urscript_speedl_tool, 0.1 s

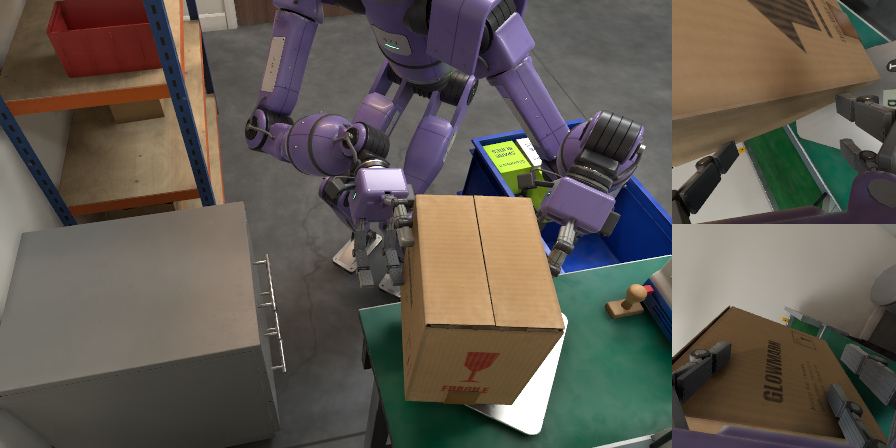R 95 667 465, 16 15 -98, -19 98 12, 125. L 306 673 437, -43 66 -62, 23 74 63, 125. Camera 1010, 0 77 64, 100 -1 0

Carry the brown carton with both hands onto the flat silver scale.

speedl(in_tool([-0.114, -0.006, 0.120, 0.05, -0.36, -0.06]), a=5) # right
rq_move(8) # right
speedl(in_tool([-0.140, 0.040, -0.032, 0.04, -0.30, -0.27]), a=5) # left
rq_move(10) # left
